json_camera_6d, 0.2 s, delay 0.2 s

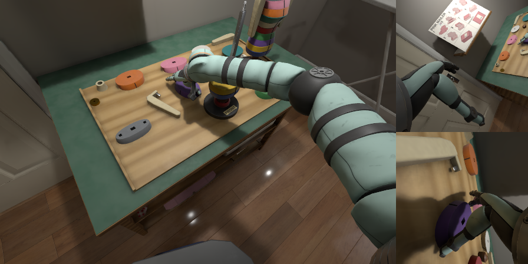R -46 -172 705, 18 26 95, -84 -46 28, 81, tips 13 -21 98, 22 119 83, 3 95 106. L -439 -94 88, -8 41 91, 14 91 -39, 81, tips 13 22 97, 18 -100 98, 3 -101 99. Base. Head -14 43. Camera 508, 6 -56 -82
{"right": {"position": [-0.046, -0.172, 0.705], "rotation": [-0.507, 0.851, -0.139, -0.844, -0.456, 0.282], "gripper": 0.081, "thumb": [0.013, -0.021, 0.098], "index": [0.022, 0.119, 0.083], "middle": [0.003, 0.095, 0.106]}, "left": {"position": [-0.439, -0.094, 0.088], "rotation": [0.986, -0.099, 0.132, 0.144, 0.908, -0.394], "gripper": 0.081, "thumb": [0.013, 0.022, 0.097], "index": [0.018, -0.100, 0.098], "middle": [0.003, -0.101, 0.099]}, "base": [0.000, 0.000, 0.000], "head": [-0.251, 0.749]}

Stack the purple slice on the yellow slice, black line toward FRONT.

{"right": {"position": [-0.046, -0.174, 0.707], "rotation": [-0.478, 0.866, -0.146, -0.862, -0.432, 0.265], "gripper": 0.081, "thumb": [0.013, -0.015, 0.101], "index": [0.022, 0.119, 0.083], "middle": [0.004, 0.088, 0.107]}, "left": {"position": [-0.439, -0.094, 0.088], "rotation": [0.986, -0.099, 0.132, 0.144, 0.908, -0.393], "gripper": 0.080, "thumb": [0.013, 0.022, 0.097], "index": [0.018, -0.100, 0.098], "middle": [0.003, -0.100, 0.099]}, "base": [0.000, 0.000, 0.000], "head": [-0.251, 0.749]}
